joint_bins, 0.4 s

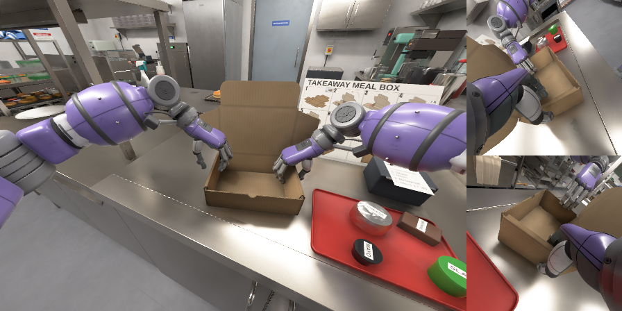R joints 123 32 -97 71 128 -68 -68, 570 -78 928, 1 0 -100, -13 99 0, 21, tips 16 32 122, 21 67 124, 4 69 124, -12 68 122. L joints 111 51 -70 93 110 -76 -43, 521 156 982, 0 1 -100, -12 99 1, 36, tips 15 -21 124, 21 -72 125, 4 -72 125, -12 -72 122. Torso joints 376. Base. Head 13 36. Camera 188 19 1271, 79 18 -58, 22 -98 0

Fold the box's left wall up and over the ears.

128 132 128 131 127 128 131 0 128 130 128 128 122 126 128 123 127 128 124 128 130 134 124 141 118 116 131 96 128 128 128 128 128 128 128 128 128 128 128 128 128 128 128 128 128 128
